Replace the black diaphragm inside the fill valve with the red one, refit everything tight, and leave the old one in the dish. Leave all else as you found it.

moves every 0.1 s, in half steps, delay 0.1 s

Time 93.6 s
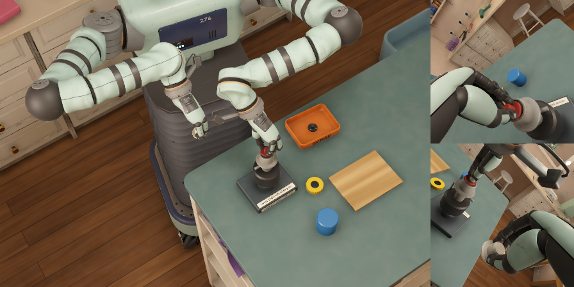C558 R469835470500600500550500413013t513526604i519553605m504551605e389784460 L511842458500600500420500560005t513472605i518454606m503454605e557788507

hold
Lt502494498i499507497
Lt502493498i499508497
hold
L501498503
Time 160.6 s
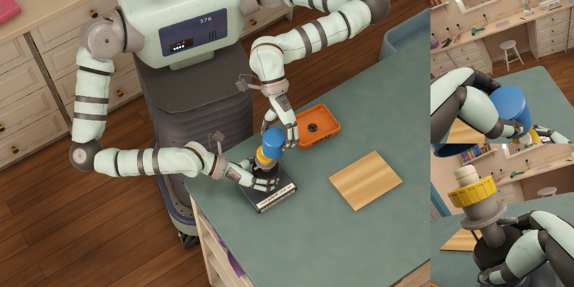C558 R512869458579542545550500413063t512503604i517577605m504579605e393860470 L514827455470589467426500567047t513492605i515432605m502433605e575789524

L485516513502502501500
L495512507
hold
hold
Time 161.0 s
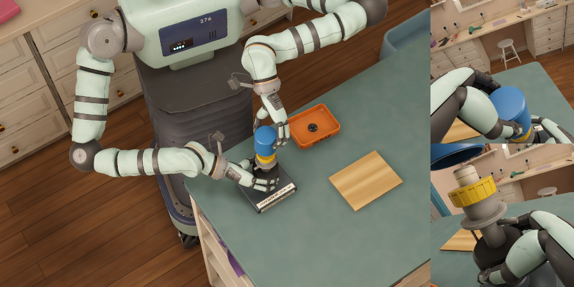C558 R512869458578542545550500413063t512503604i517577605m504579605e393860470 L511830458470590468427500568047t511492604i515432605m502433605e573788522

hold
L498514499502500496500
L498532499502500494500
L498544499502500496500
L499548502
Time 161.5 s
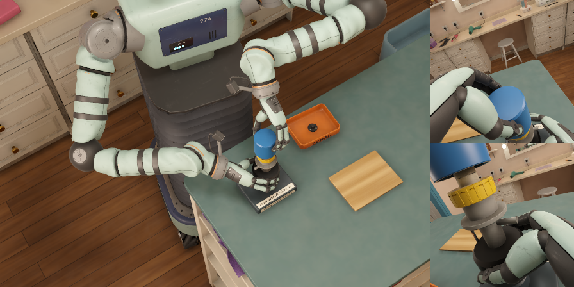C558 R512869458579542545550500413063t512503604i517577605m504579605e393860470 L511833457471590469427500568047t511492604i515432605m503433605e573790520

L498540504
L500530504
L499522502
L499516502
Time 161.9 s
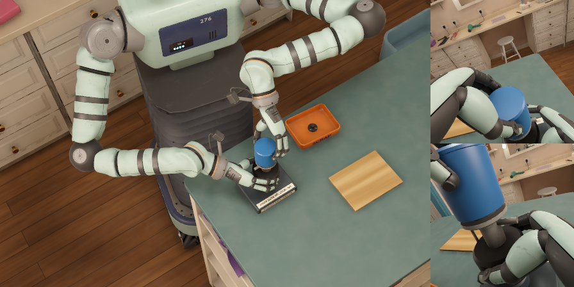C558 R512869458579542545550500413063t512503604i517577605m504579605e393860470 L511843457472591469427501568047t511492604i515432605m503432605e573795518

L498514504
hold
Lt506453482m501519494
hold
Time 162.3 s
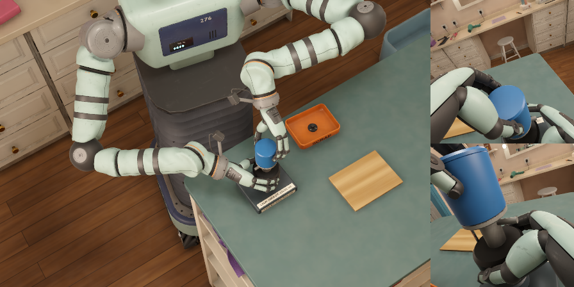C558 R512869458578542545550500413063t512503604i517577605m504579605e393860469 L511844457472591468427501568047t512492604i516432605m503432605e573796518

hold
L495514502
L495516502
L495518502
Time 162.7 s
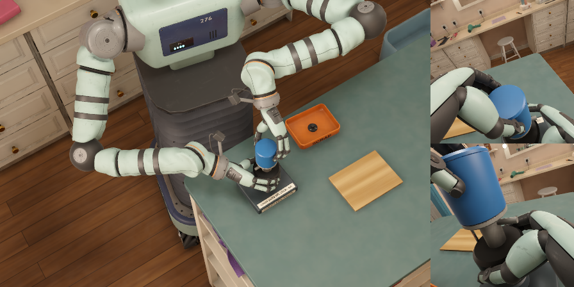C558 R512869458578543545550500413063t512503604i517577605m504579605e393859469 L511844457472591468427501568047t514491605i516432605m503433605e573796518

L495520502
L491518500
hold
hold
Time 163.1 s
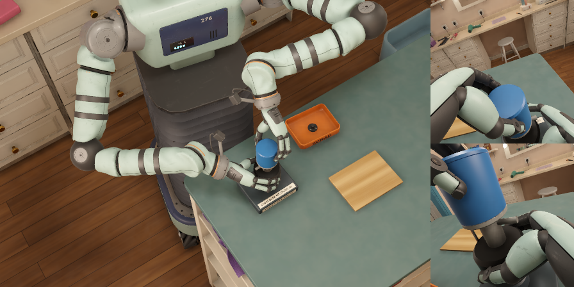C558 R512869458578543545550500414062t512503604i517577605m504579605e393859469 L512844458472590468427502568046t515491604i516432605m503432605e573797518

hold
L489508500
L487500499
L487494499
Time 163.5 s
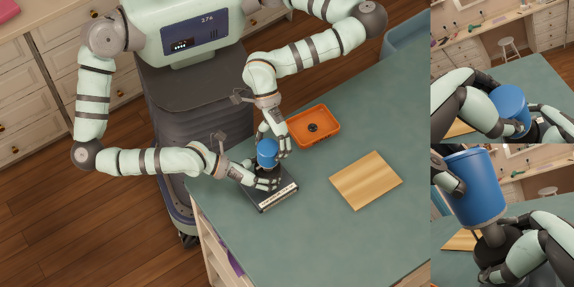C558 R513869459578543546550500414063t513503604i518577605m504579605e393859469 L512844458472591468427502568046t514491604i516431605m503432605e573796519

L487490499
L487490499
hold
L490492502
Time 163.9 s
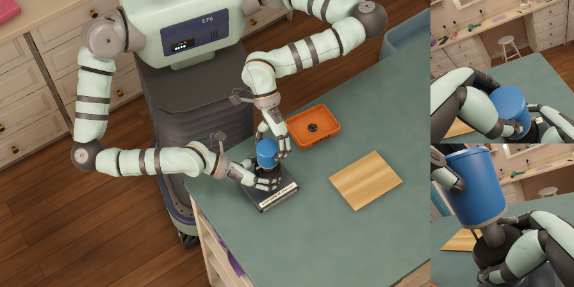C558 R513869458578543545550500413063t513503604i518577605m504579605e393860469 L512844457472591469427501568047t513491604i515431605m502432605e573795518

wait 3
L490496502t503474495i501518497m501510498
L490498502t500501500i500501500m500501500
Li500499500m500499500
Lt500502500i500499500m500499500
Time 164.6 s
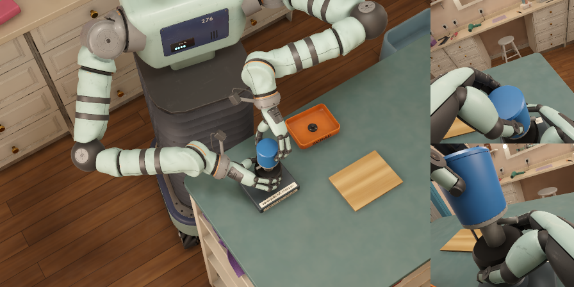C558 R513869459578542545550500413063t513503604i518577605m504579605e393860470 L512844458472591469427501568050t512492604i515429605m502430605e573795518

Lt500502500i500499500m501499500
Rt503540492i499472497m499484498 Lt501503500i500499500m501499500
Rt501514500i500490501m500494500 Lt501508499i501493500m501494500
R488496497t500499500i500501500m500501500 Lt501511500i502486500m502487500
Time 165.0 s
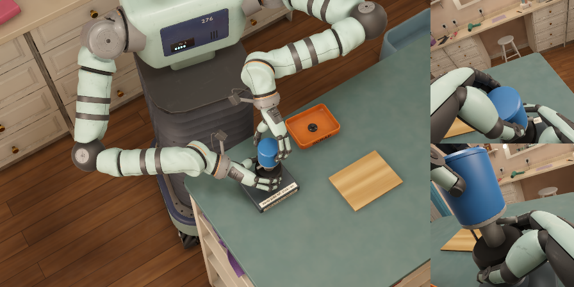C558 R513869459578542545550500413063t513503604i518578605m504579605e394860470 L511844457472591469427501568055t512495604i515427605m502426605e572795518

Rt500499500i500501500m500501500 Lt500513499i502486499m502481499
Rt500499500i500501500m500501500 Lt500509500i502490499m501488500
Rt500499500i500501500m500502500 Li501497500m500497500
Rt500495499i499504500m500505500 Lt500501500i501501500m500503500
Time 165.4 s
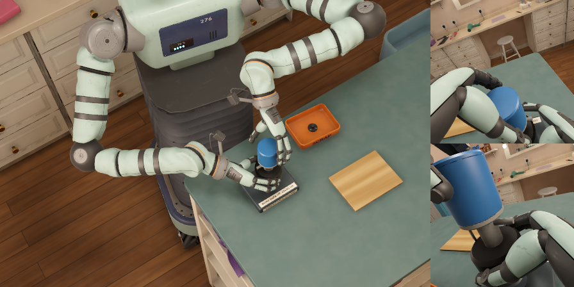C558 R512869458578542545550500413069t514500604i518581605m504582605e393860470 L511844457472591469427501568081t513508604i517411604m504410605e573795518

Rt499488499i499509499m499509500 Li500503501
Rt499488498i499509498m499507500 Lm500502500
Rt499493499i500504499
Rt500499500
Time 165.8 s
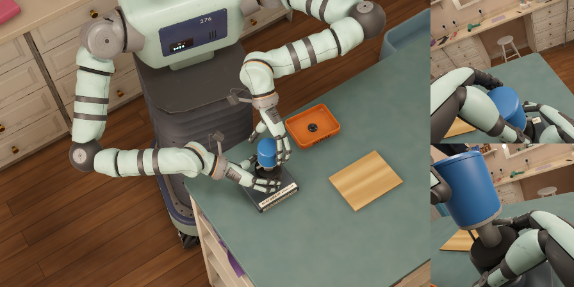C558 R512869458578543545550500413081t513488603i517590604m503590605e393860469 L511844457472591469427501568081t513508604i518414605m504413605e573795518

hold
Rt500501501 L499494502
L499478502
L499458506
